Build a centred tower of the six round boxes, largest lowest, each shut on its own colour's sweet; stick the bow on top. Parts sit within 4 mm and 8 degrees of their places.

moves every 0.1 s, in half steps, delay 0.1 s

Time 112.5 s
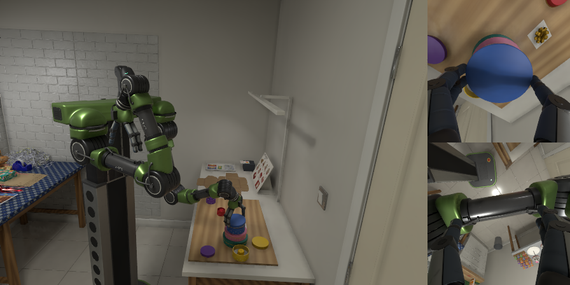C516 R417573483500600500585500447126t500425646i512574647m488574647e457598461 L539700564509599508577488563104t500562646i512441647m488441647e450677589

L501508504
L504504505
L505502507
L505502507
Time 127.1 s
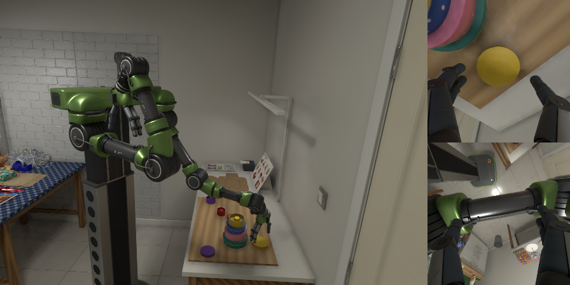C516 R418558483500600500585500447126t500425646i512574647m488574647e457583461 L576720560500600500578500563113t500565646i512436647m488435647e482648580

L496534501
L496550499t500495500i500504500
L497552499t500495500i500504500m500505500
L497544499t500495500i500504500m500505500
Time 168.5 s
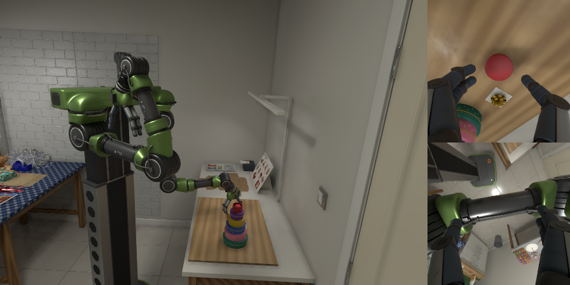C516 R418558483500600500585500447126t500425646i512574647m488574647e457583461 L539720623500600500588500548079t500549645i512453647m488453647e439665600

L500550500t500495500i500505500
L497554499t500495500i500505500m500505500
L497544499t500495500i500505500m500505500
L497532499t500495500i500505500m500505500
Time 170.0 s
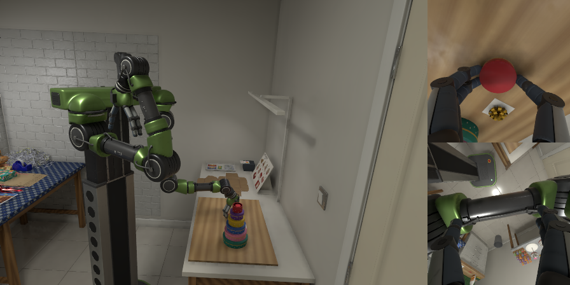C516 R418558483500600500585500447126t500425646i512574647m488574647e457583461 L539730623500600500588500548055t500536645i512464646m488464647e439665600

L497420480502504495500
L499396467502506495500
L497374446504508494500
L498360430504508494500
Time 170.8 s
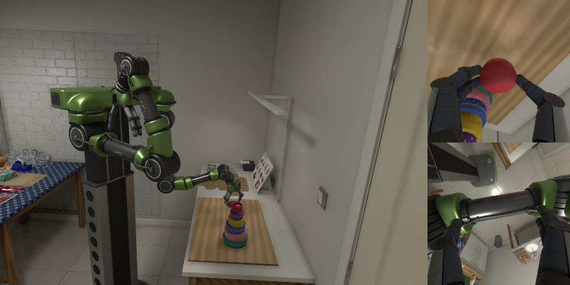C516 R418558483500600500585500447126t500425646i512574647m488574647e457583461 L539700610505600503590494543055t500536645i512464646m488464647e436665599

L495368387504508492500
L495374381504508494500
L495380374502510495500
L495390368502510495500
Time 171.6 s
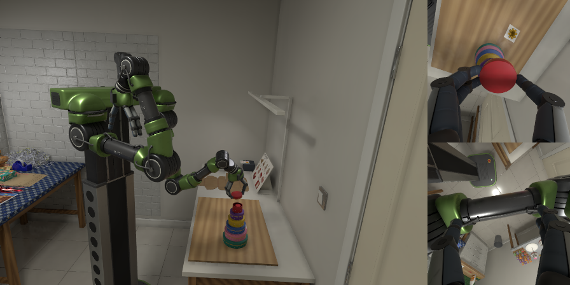C516 R418558483500600500585500448126t500425646i512574647m488574647e457583461 L539664571513599507593486534055t500536645i512464646m488464647e451663591

L497538463
L496536484
L497524497
hold
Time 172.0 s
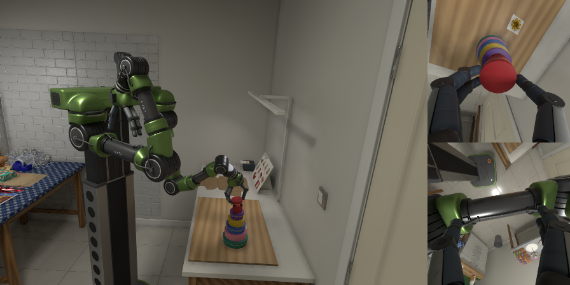C516 R417558483500600500585500448126t500425646i512574647m488574647e457583461 L539669564514599507593484532055t500536645i512464646m488464647e450663589

hold
hold
hold
hold
hold
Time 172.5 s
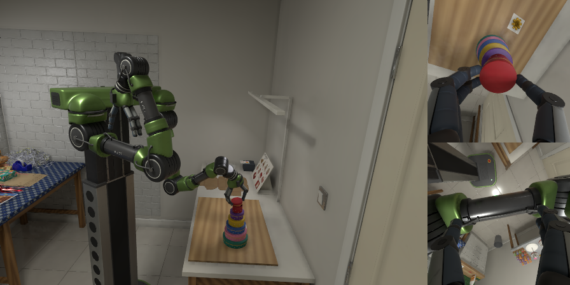C516 R418558483500600500585500447126t500425646i512574647m488574647e457583461 L539670564514599507593484532055t500536645i512464646m488464647e449663590

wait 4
L499502503
L499506504
L500510506497500499500
L501512504
L501510504
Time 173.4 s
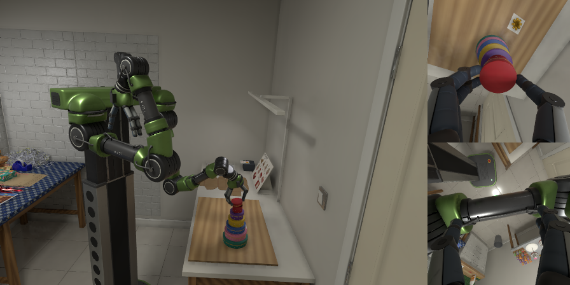C516 R418558483500600500585500447126t500425646i512574647m488574647e457583461 L539671565514599506593484532055t500536645i512464646m488464647e449663590

L503506503
L503504503
L505502502
L505502502501500502500
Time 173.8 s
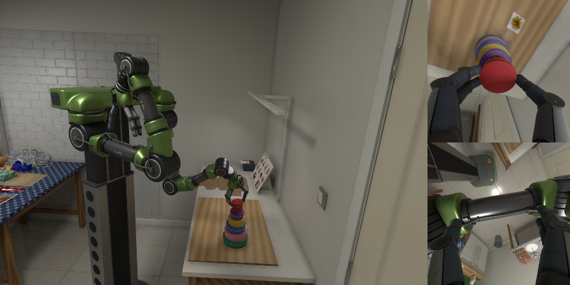C516 R418558483500600500585500447126t500425646i512574647m488574647e457583461 L540672565515599505593484532055t500536645i512464646m488464647e448663591

L505502502499500503500
L505504502498500507500
L504506505495500510500
L503508503495500515500
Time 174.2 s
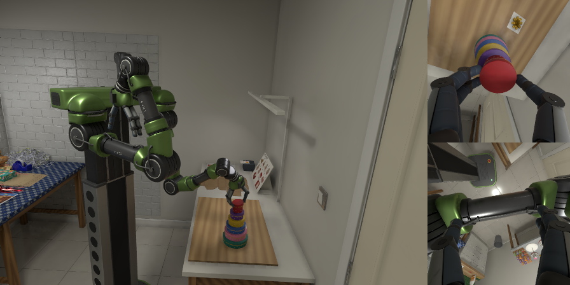C516 R418558483500600500585500447126t500425646i512574647m488574647e457583461 L541673565513599505594486533055t500536645i512464646m488464647e449663590

L501510502495500517500
L498512501495500517500
L496512501495500515500
L496510499496500512500
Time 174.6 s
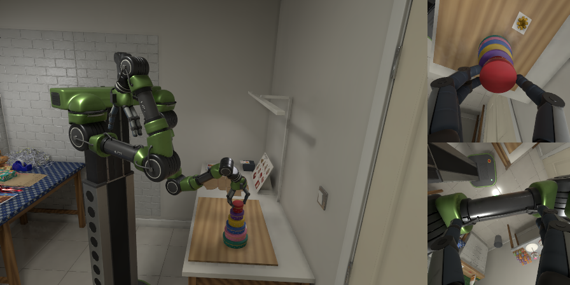C516 R418558483500600500585500447126t500425646i512574647m488574647e457583461 L541675565504600503594495533055t500536645i512464646m488464647e453662590

L496508501496500508500
L496506499
hold
hold
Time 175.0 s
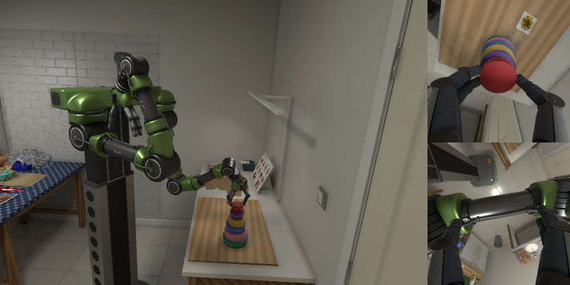C516 R418558483500600500585500447126t500425646i512574647m488574647e457583461 L540676565500600501594500533055t500536645i512464646m488464647e454662590

hold
Lt500493499i500507499m500506499
Lt500497500i500503500m500503500
Lt500501500i500499500m500499500
Lt500502500i500498500m500498500
Lt500503500i500497500m500497500
Lt500504500i500496500m500496500
Lt500506500i500495500m500494500
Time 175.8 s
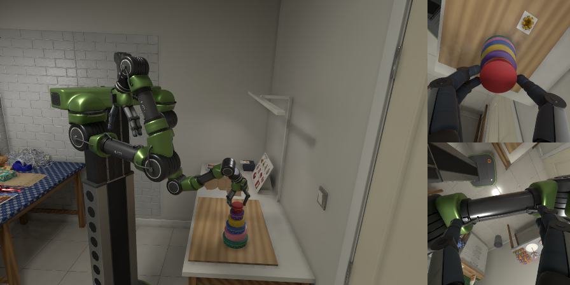C516 R418558483500600500585500447126t500425646i512574647m488574647e457583461 L540677565500600501594500533060t500539645i512462646m488462647e454662590

hold
Lt500503500
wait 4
L498496501
L498492501
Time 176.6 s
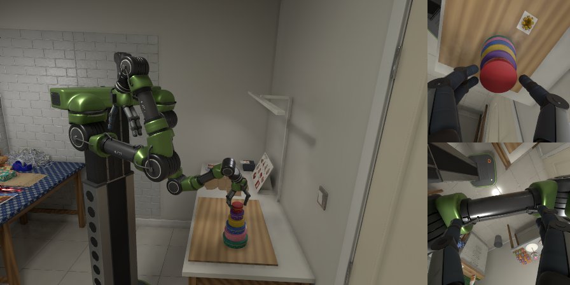C516 R418558483500600500585500447126t500425646i512574647m488574647e457583461 L540677565500600501594500533070t500544645i512457646m488457647e454662590

L494480506
L488466515
L477472542
L463492575
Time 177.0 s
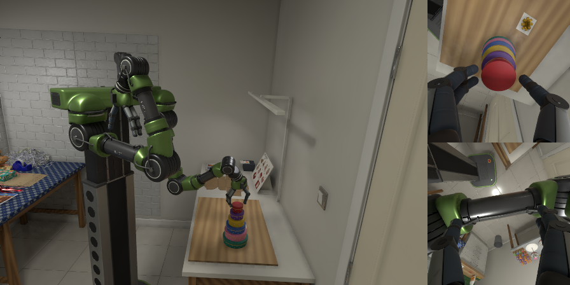C516 R418558483500600500585500447126t500425646i512574647m488574647e457583461 L540674566500600501594500533070t500544645i512457646m488457647e454662590

L464530607
L476564628
L503594631
L530614623
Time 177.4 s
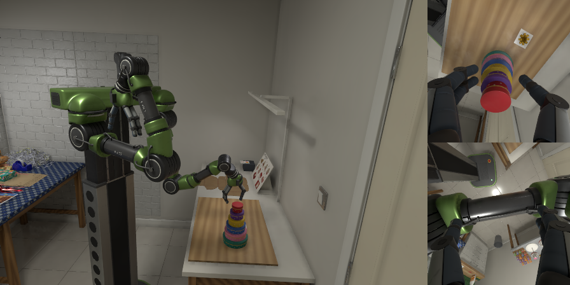C516 R417558483500600500585500448126t500425646i512574647m488574647e457583461 L536678581500600500594500533070t500544645i512457646m488457647e447664595

L557628605499500498500
L576636585
L581636564
L576630547
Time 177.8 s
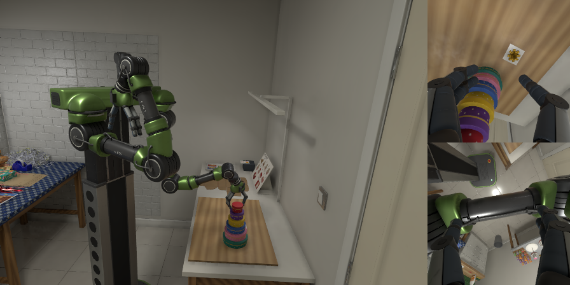C516 R418558483500600500585500447126t500425646i512574647m488574647e457583461 L544697597499600500595501533070t500544645i512457646m488457647e444664598

L558616530
L538598518
L520574508
L509550501
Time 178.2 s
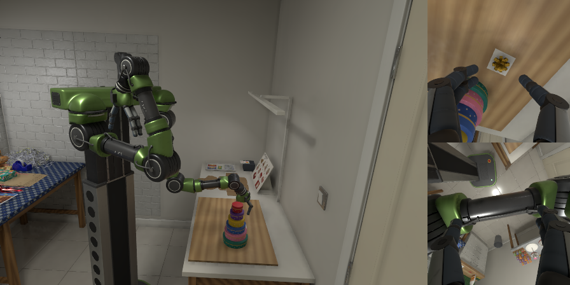C516 R418558483500600500585500447126t500425646i512574647m488574647e457583461 L553715602499600500595501533070t500544645i512457646m488457647e449663599

L502530499
hold
hold
hold
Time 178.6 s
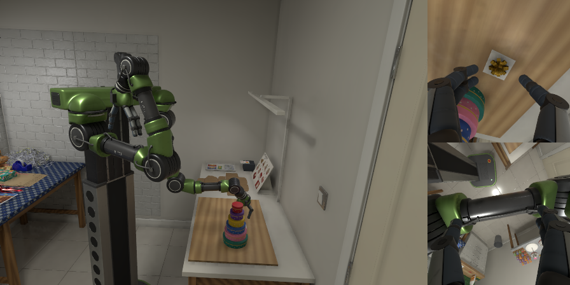C516 R418558483500600500585500447126t500425646i512574647m488574647e457583461 L554720602500600500595500533070t500544645i512457646m488457647e450663599

hold
L500510500t500497500i500503500m500503500
L500522500t500494500i500505500m500505500
L500534500i500505500
L500540500t500495500i500505500m500505500
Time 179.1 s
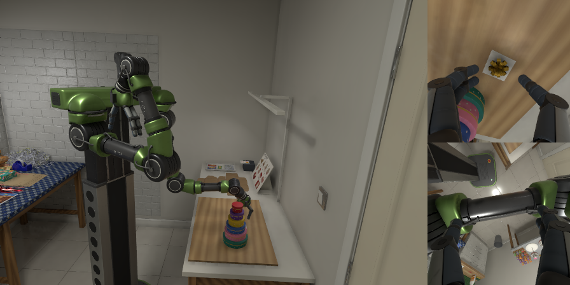C516 R418558483500600500585500447126t500425646i512574647m488574647e457583461 L554721602500600500595500532066t500542645i512459646m488459647e450663599

L497542499t500495500i500505500m500505500
L497538499t500495500i500505500m500505500
L497530499t500495500i500505500m500505500
L498520501t500495500i500505500m500505500
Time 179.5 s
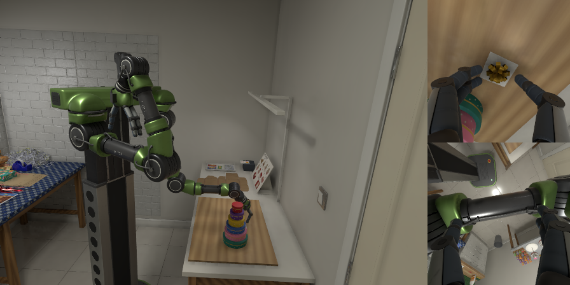C516 R418558483500600500585500447126t500425646i512574647m488574647e457583461 L554727602500600500595500533056t500537645i512464646m488464647e451663599

Lt500496500i500505500m500505500
Lt500495500i500505500m500505500
Lt500496500i500505500m500505500
Lt500496500i500505500m500505500
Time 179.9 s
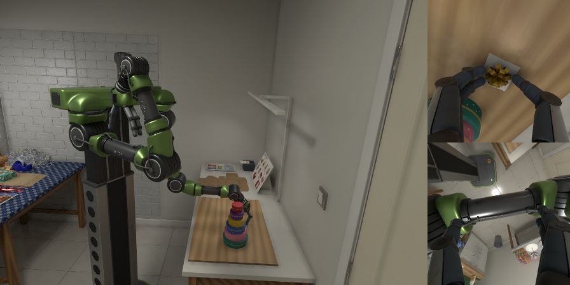C516 R418558483500600500585500447126t500425646i512574647m488574647e457583461 L554731602500600500595500532044t500531645i512470646m488470647e451663599

Lt500496500i500505500m500505500
Lt500501500i500499500m500505500
Lt500498499i500502499m500502499
Lt500494499i500504499m500504499
Lt500493499i500505499
Lt500494499
Lm500504499
